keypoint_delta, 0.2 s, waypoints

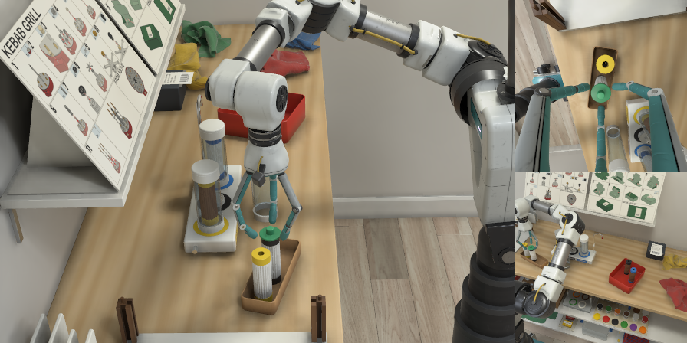R -21 908 1193, 0 100 0, -77 0 64, 51, tips 0 -32 199, 28 16 199, -28 16 199. Base. Camera 1042, -3 54 84, 100 5 0

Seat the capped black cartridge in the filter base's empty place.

R500525500496500503503500497t500501500i500500500m500500500 B500500500
